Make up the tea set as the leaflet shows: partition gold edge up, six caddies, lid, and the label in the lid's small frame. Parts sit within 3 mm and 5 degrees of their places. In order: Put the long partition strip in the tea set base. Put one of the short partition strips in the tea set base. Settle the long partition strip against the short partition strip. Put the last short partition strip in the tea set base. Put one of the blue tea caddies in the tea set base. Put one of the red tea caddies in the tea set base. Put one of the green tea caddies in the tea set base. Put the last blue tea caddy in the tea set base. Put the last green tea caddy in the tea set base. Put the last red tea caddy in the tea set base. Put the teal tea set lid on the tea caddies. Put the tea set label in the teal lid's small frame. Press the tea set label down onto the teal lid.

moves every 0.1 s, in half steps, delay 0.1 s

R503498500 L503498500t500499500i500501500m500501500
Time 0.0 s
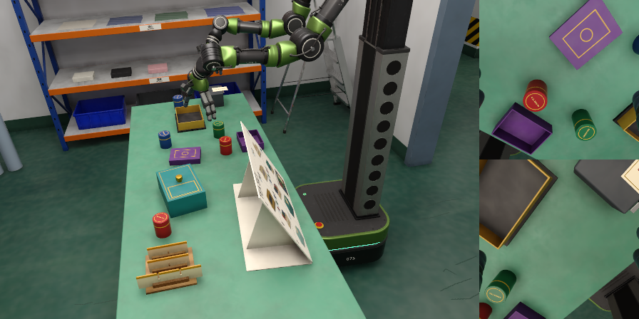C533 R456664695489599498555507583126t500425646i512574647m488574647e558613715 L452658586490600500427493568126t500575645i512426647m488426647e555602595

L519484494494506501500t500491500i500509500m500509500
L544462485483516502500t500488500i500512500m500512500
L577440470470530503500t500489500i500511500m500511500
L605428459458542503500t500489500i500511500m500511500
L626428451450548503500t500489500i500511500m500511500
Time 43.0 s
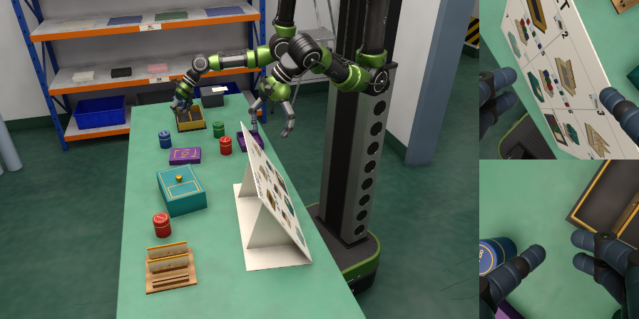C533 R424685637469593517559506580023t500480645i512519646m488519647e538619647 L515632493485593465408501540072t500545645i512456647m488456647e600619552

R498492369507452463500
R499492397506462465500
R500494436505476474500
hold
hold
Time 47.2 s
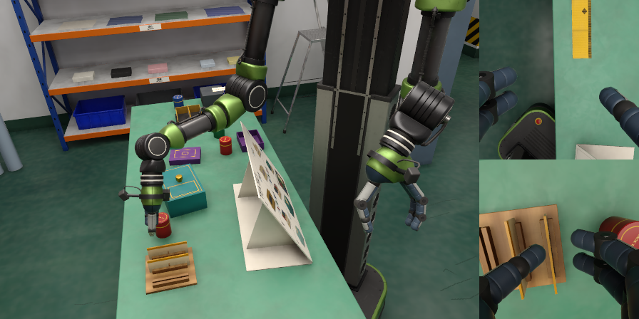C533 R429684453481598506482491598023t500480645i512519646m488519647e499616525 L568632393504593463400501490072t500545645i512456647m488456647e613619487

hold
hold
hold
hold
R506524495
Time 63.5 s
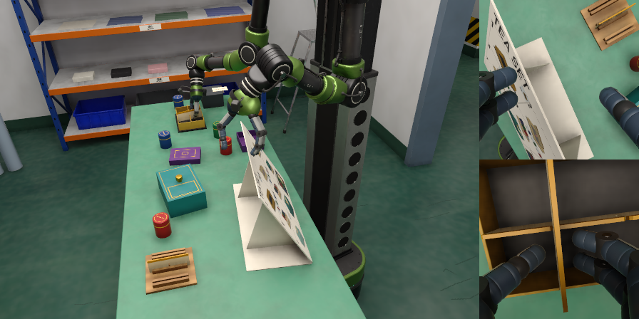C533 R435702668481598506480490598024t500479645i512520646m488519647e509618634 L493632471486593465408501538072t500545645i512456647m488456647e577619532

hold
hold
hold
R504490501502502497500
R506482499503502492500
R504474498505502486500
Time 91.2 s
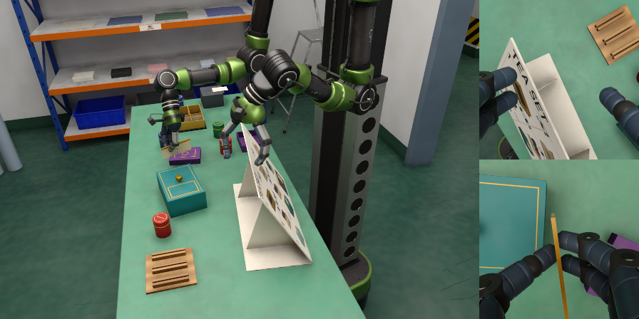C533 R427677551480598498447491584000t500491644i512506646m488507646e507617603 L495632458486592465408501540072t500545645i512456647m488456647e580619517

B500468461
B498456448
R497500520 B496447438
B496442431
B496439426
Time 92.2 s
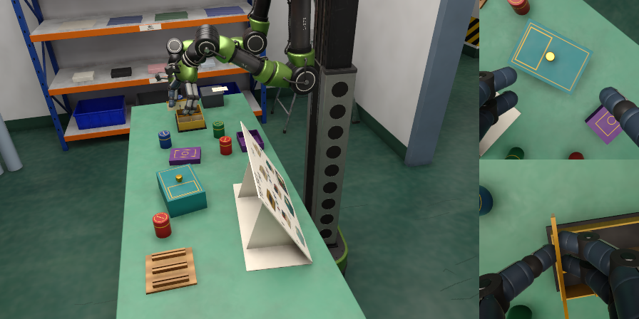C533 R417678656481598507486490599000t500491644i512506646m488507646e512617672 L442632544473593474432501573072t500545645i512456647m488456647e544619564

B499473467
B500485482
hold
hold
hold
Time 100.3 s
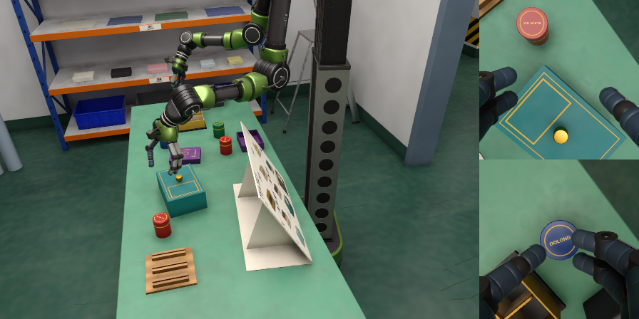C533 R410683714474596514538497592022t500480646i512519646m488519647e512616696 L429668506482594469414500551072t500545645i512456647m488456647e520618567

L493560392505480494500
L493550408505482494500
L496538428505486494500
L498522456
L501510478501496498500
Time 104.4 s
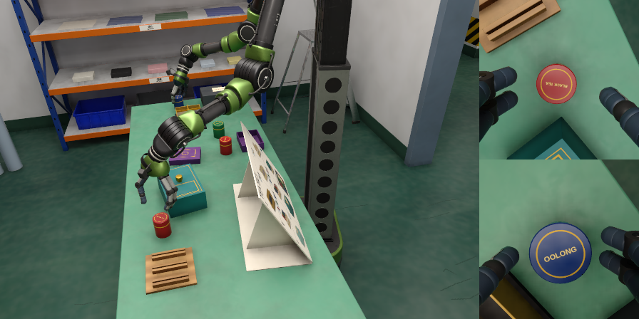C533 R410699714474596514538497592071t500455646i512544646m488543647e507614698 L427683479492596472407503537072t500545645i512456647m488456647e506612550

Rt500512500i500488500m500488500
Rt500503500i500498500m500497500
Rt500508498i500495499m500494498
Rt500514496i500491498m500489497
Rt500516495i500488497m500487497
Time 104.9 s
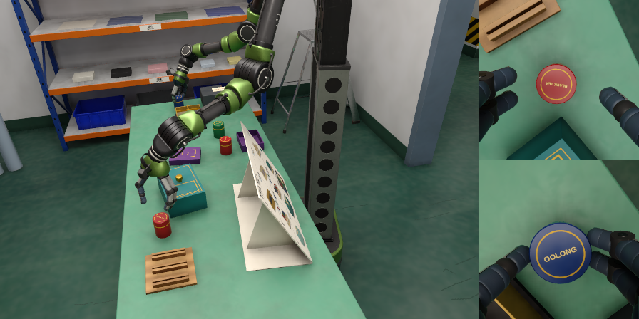C533 R409699714474596514538497592048t500467646i512532647m488532647e507614698 L427683479492596472407503537072t500545645i512456647m488456647e506612550

R503494500m500487497
R502472497500498500500t500516496i500487497m500485497
R506444489500496500500t500515496
R510420473501490498500
R519410454500482497500
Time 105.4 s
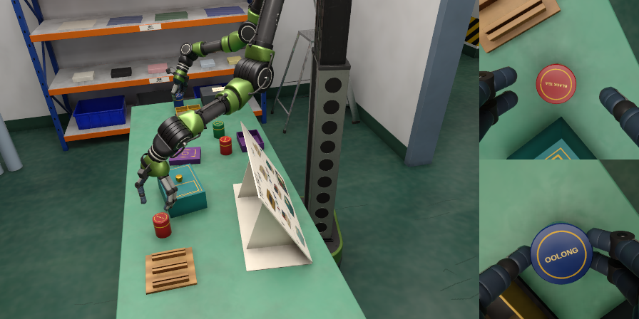C533 R410696714474596514537497593045t500470645i512531646m488531646e509615697 L427683479492596472407503537072t500545645i512456647m488456647e506612550

R526416435500474497500
R531430418498470499500
R533452408500468500500
R533468405499466502500
R529480417499470502500
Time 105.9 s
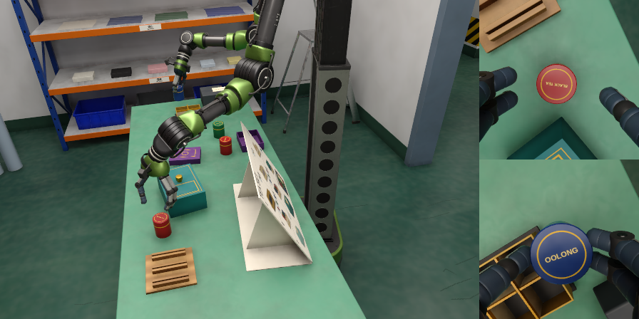C533 R414681700473596510521496598044t500470645i512531646m488531647e517617692 L427683479492596472407503537072t500545645i512456647m488456647e506612550

R524486433499476502500
R517492460
R510496480500492500500
R504498495
hold
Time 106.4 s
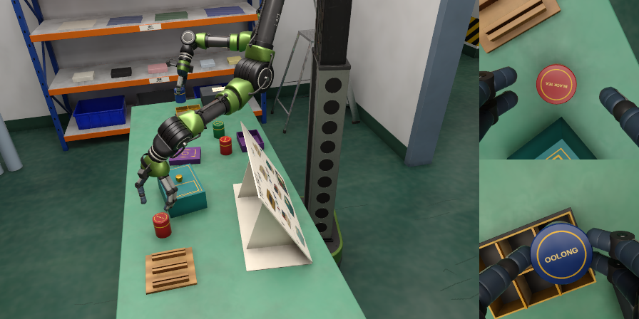C533 R418678687471596506506496600044t500470645i512531646m488531647e521618690 L427683479492596472407503537072t500545645i512456647m488456647e506612550

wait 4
R503498502
hold
hold
R500510503498500499500
R500520503500500497500
R500532503
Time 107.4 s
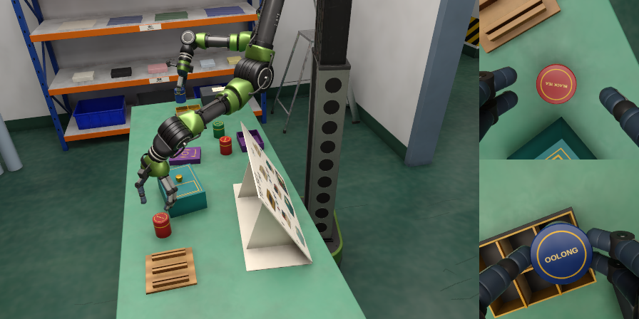C533 R418678687472596505505496600044t500470645i512531646m488531647e521618690 L427683479492596472407503537072t500545645i512456647m488456647e506612550

R502536501
R502540501
R502542501
R503548502
R503552502
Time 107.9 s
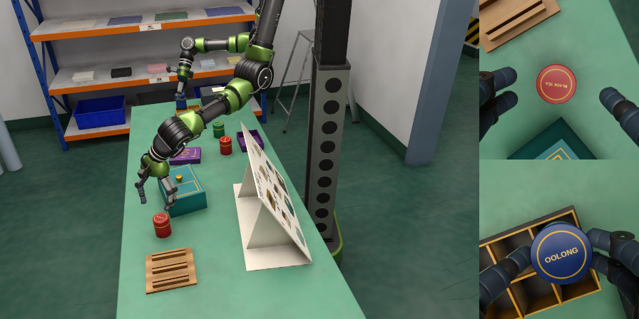C533 R418685687473596505505496600044t500470645i512531646m488531647e519618690 L427683479492596472407503537072t500545645i512456647m488456647e506612550

R503556502
R502554501
R502538501
hold
hold
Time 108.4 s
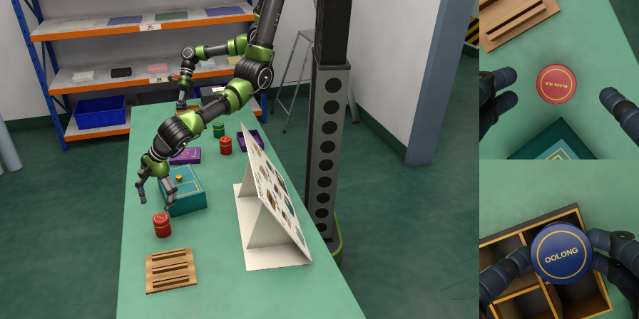C533 R418697687473596505505496600044t500470645i512531646m488531647e516617691 L427683479492596472407503537072t500545645i512456647m488456647e506612550

hold
hold
Rt500508499i500493499m500492499
Rt500501500i500499500m500499500
Rt500499500i500502500m500501500
Rt500498500i500503500m500503500
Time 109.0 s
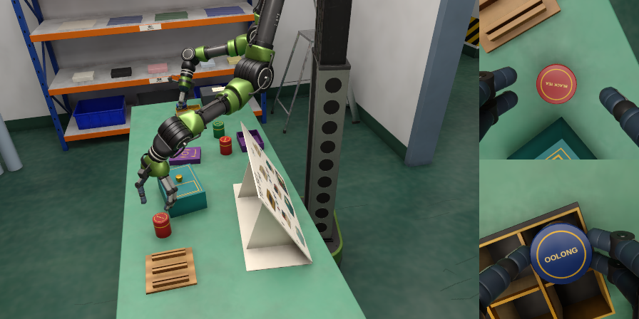C533 R418697687473596505505496600045t500469645i512531646m488531647e516617691 L427683479492596472407503537072t500545645i512456647m488456647e506612550

Rt500497500i500504500m500504500
Rt500497500
Rt500497500i500501500
Rt500497500i500501500
R502488501
R502468501
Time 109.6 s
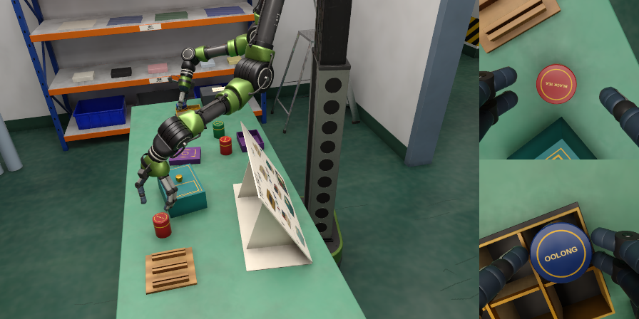C533 R418697687473596505505496600055t500464645i512536646m488536647e516617690 L427683479492596472407503537072t500545645i512456647m488456647e506612550

R502446501
R502432501
R502430501
R502438501
R502454501
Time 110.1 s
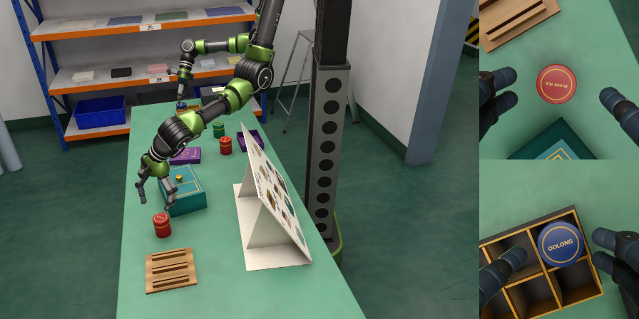C533 R418686687472596505505496600056t500463645i512536646m488536647e519618690 L427683479492596472407503537072t500545645i512456647m488456647e506612550

R503474502
hold
R503496502
hold
R502498501
L503502502
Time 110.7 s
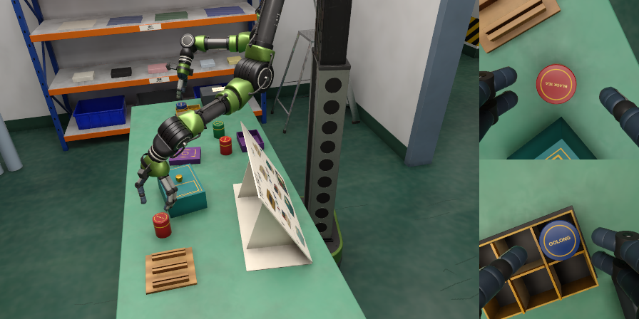C533 R418682687473596505505496600056t500463645i512536646m488536647e519618690 L427683479492596472407503537072t500545645i512456647m488456647e506612550

L505522504500498500500
L506546505
L506560505
L506564505
L505560504
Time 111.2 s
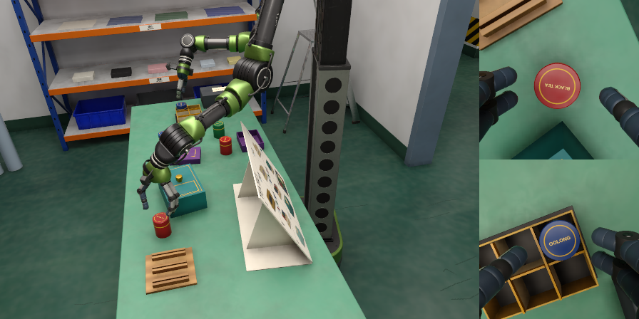C533 R418682687473596505505496600056t500463645i512536646m488536647e519618690 L427691480493596472407504536072t500545645i512456647m488456647e506611549

L503552502
L503534502
L503518502
hold
hold
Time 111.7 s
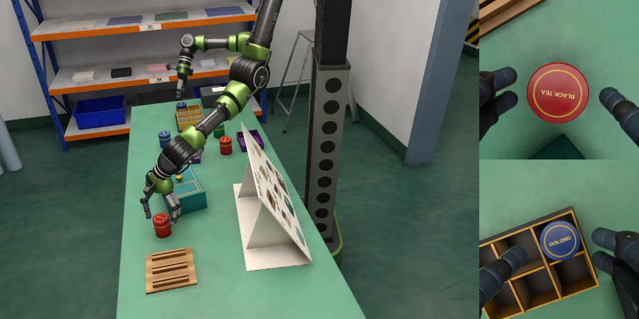C533 R418682687473596505505496600056t500463645i512536646m488536647e519618690 L428699480493596472407504536072t500545645i512456647m488456647e503609546

hold
Rt500496500i500504500m500504500 Lt500496500i500504500m500504500
Rt500492500i500508500m500508500 Lt500488500i500512500m500512500
Lt500488500i500512500m500512500
Lt500488500i500512500m500512500
Lt500497500i500502500m500502500
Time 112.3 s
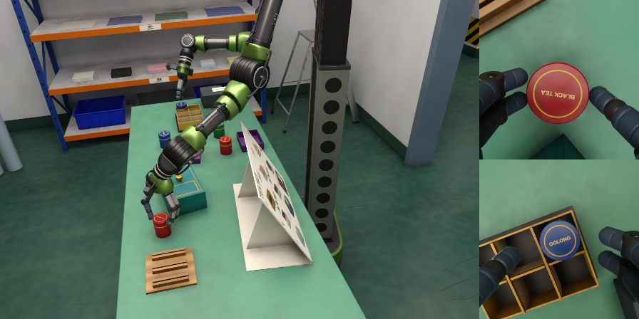C533 R418682687473596505505496600069t500457645i512542646m488542647e519618690 L428700480493596472407503536053t500535646i512465647m488465647e503609546

Lt500493498i500506499m500505499
Lt500487496i500510497m500510497
Lt500484495i500513497m500513497
R502492501 L500492503
R502462501 L498464506499502502500t500484496i500514497m500513497
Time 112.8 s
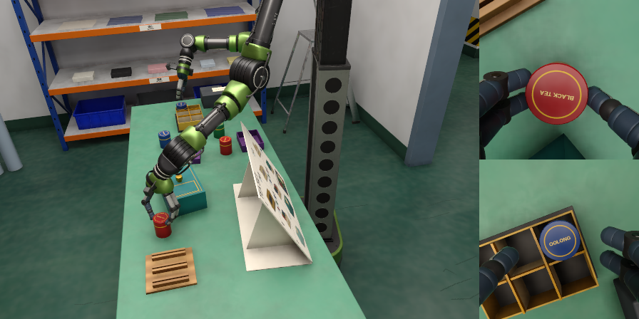C533 R418682687473596505505496600071t500455645i512544646m488544647e519618690 L428700480493596472407503536044t500530645i512468646m488469646e503609546

R502426501 L494434518496504505500
R503392502 L481408549488514513500t500485496
R503374502 L471400583482522521500
R503364502 L463406617478532526500
R502360504 L460418637478538526500
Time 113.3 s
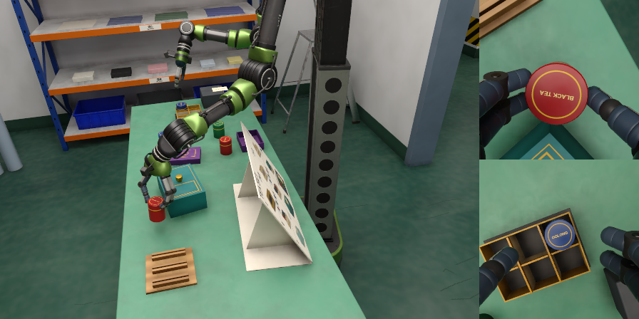C533 R418664687472596505505496600071t500455645i512544646m488544647e520618690 L424685488483593466410499543044t500530645i512469646m488469646e510614555

R503362502 L467434652482540521500
R502368501 L475448658488542516500
R502386501 L486462664493540510500
R502408501 L495474665496540505500
R502442501 L501484667500540500500
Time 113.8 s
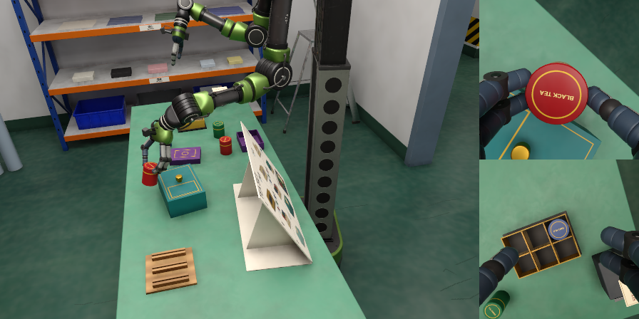C533 R418638687472596505505496600072t500455645i512544646m488544647e514617691 L418673519462586465426494567044t500530645i512469646m488469646e524619571

L505492668502542497500
L507498669502542494500
L508502668502542494500
R503498500 L509504669502540494500
L509506669503540492500
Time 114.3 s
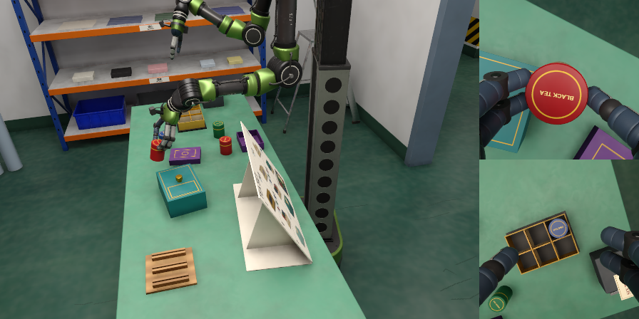C533 R418632687473596505505496600072t500455645i512544646m488544647e511616691 L418672550456587475445496584044t500530645i512469646m488469646e534620578

L512508668503540492500
L511508667503540492500
L511510667503540492500
L509510669503540490500
L509508669501540488500
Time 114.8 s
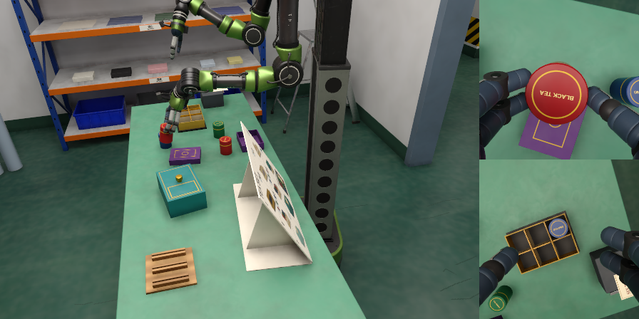C533 R418632687473596505505496600072t500455645i512544646m488544647e511616691 L420674585456589488470498595044t500530645i512469646m488469646e537619577

L509508669500540490500
L511508670500540490500
L511508670500540490500
L511508670498540489500
L511508667497540488500
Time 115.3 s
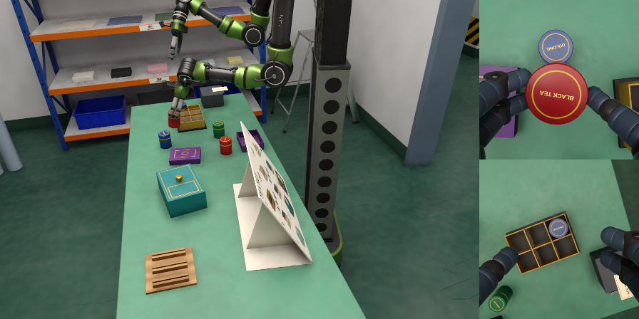C533 R418632687473596505505496600072t500455645i512544646m488544647e511616691 L422675619461592499497500600044t500530645i512469646m488469646e528619578

L509508659494538488500
L509506646496536489500
L508504623496530489500
L507502595496522492500
L506500559499514494500
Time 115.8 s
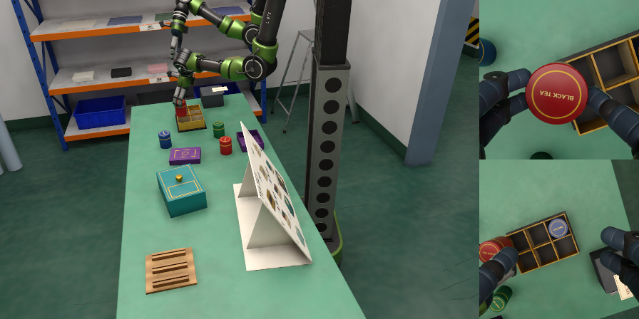C533 R418633688473596505505496600072t500455645i512544646m488544647e511616691 L424678653469595505525503597044t500530645i512469646m488469646e513617588

hold
hold
hold
L501498498500500500500
hold
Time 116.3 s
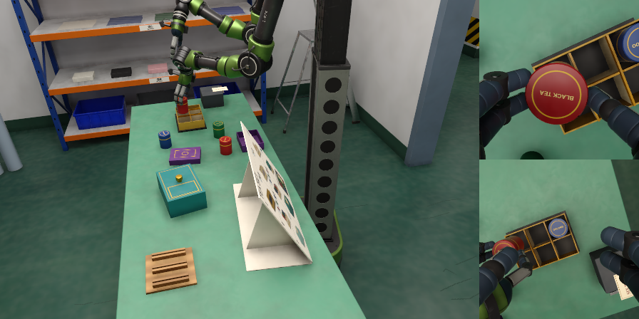C533 R418632687473596505505496600072t500455645i512544646m488544647e511616691 L425678658471596506529503596044t500530645i512469646m488469646e509615592

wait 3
R502498497 L502498497
hold
hold
R502498497
L501498498
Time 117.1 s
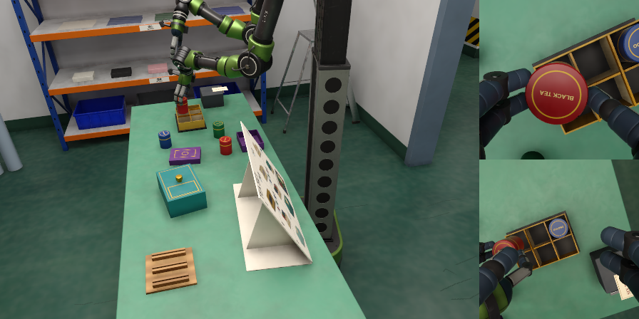C533 R418632687473596505505496600072t500455645i512544646m488544647e511616691 L425678658471596505529503596044t500530645i512469646m488469646e509615592

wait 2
L502510501498500499500
L500520503497502498500
L502532504
L500536503
L503540500
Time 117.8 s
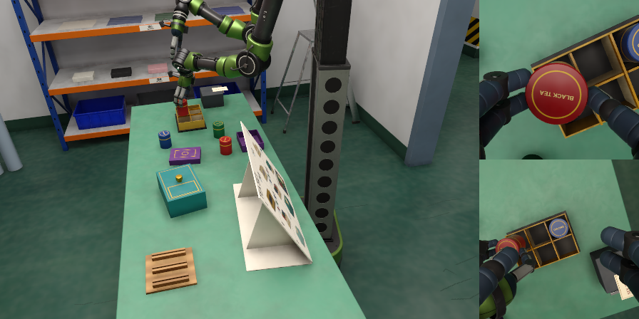C533 R418632687473596505505496600072t500455645i512544646m488544647e511616691 L425681659472596504530504595044t500530645i512469646m488469646e507615593

L503542500
L504548498
L503552500
L501554498
L501552498
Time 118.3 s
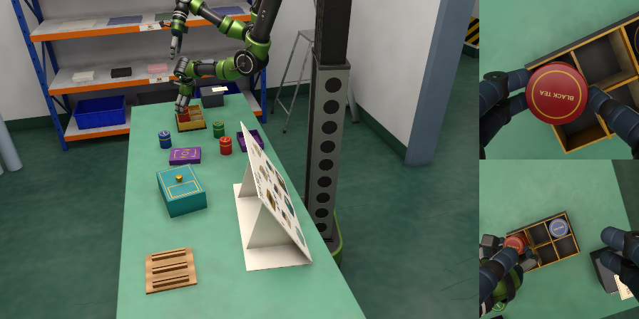C533 R418632687473596505505496600072t500455645i512544646m488544647e511616691 L425691659473596504530504595044t500530645i512469646m488469646e505614594

L502538497
hold
hold
hold
hold
L503498500t500493499i500507499m500507499
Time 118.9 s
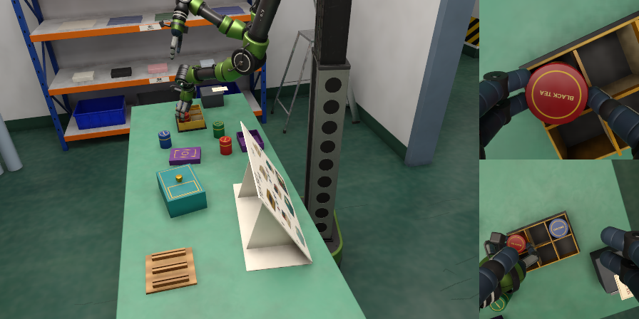C533 R418632687473596505505496600072t500455645i512544646m488544647e511616691 L425698659472596504530504595044t500530645i512468646m488469646e503613596

Lt500501500i500501500m500501500
Lt500501500i500498500m500498500
Lt500502500i500497500m500497500
Lt500503500i500496500m500496500
hold
Lt500503500
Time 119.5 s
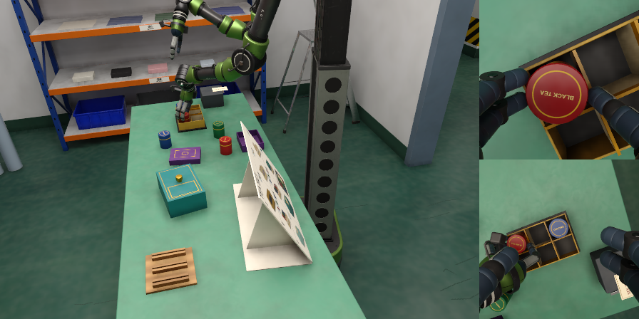C533 R418632687473596505505496600072t500455645i512544646m488544647e511616691 L425697659472596504530504595051t500533645i512466646m488466646e503613596

hold
L501484498t500502500m500499500
L501458498
L498438479500492500500
L496436445502480504500t500501501
L492448410504470505500
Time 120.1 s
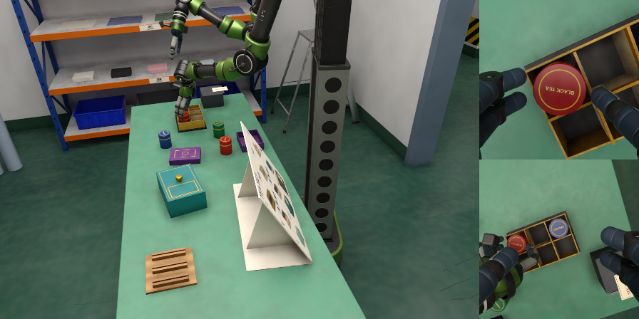C533 R418632687473596505505496600072t500455645i512544646m488544647e511616691 L424691658472596504528504596056t500537645i512464646m488464646e505614594

L487460386504462508500
L484470374504458508500
L485478369504454508500
L484482371504454508500
L486484375501456508500
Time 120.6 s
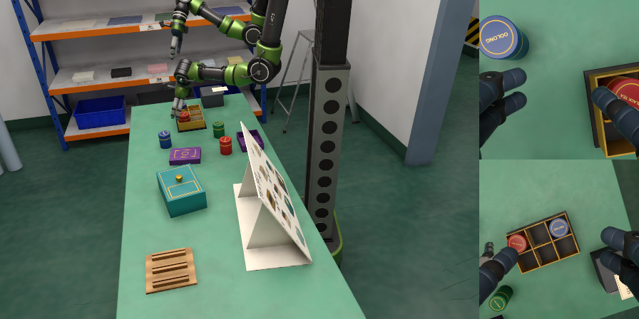C533 R418632687473596505505496600072t500455645i512544646m488544647e511616691 L421684634467595499500502600057t500538646i512464646m488464646e517618584

L487484386501460508500
L490486406500468507500
L493490432498476506500
L497496460
L498496483499494502500
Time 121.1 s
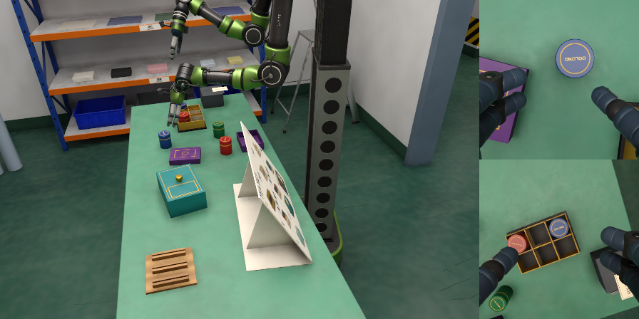C533 R418632687473596505505496600072t500455645i512544646m488544647e511616691 L418681615464593492477500597057t500538646i512464646m488464646e525619579

L501498496
hold
hold
B498503504
B492514517
B484527533
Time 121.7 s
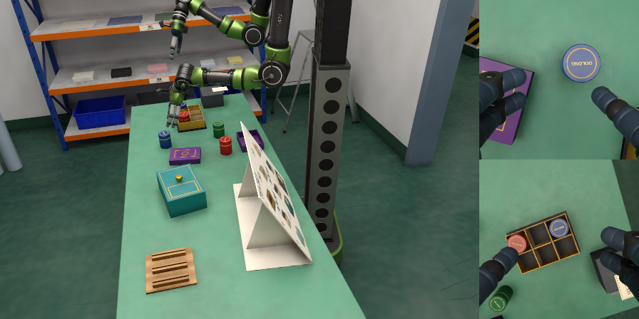C533 R418633686473596505505496600072t500455645i512544646m488544647e511616691 L418681612464593490474500597057t500538646i512464646m488464646e526619578

B477539548
B472546556
B470548559
B473543554
B479533542
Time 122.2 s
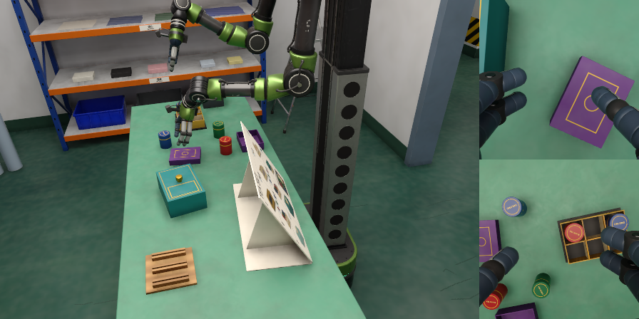C533 R423632641472596501488496599072t500455645i512544646m488544647e514616662 L435681568466593485458500591057t500538646i512464646m488464646e548619555

B488520526
hold
hold
hold
hold
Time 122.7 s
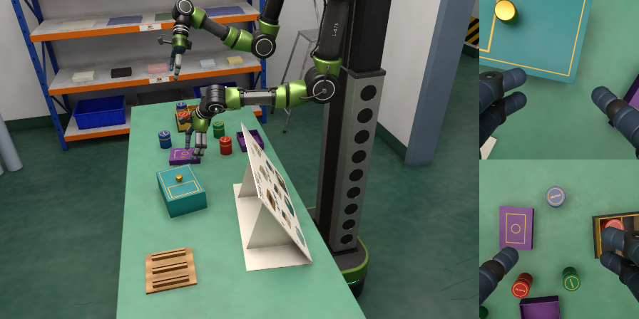C533 R428632622472596498480496598072t500455645i512544646m488544647e516616649 L447681550468593482451500587057t500538646i512464646m488464646e559619544

hold
hold
hold
hold
hold
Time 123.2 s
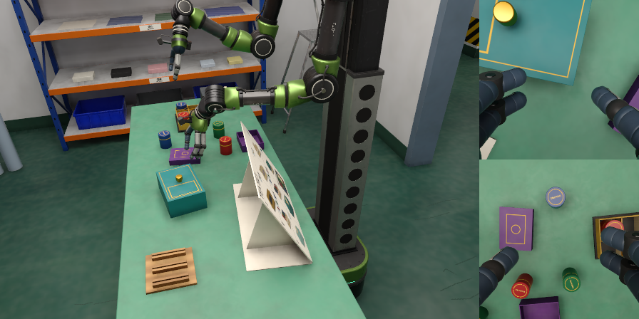C533 R428632621472596498480496598072t500455645i512544646m488544647e517616649 L447681549468593482451500587057t500538646i512464646m488464646e559619544

R525518486499490502500
R559534464498480506500
R590550442498472506500
R604558433498468506500
R608562428498464506500
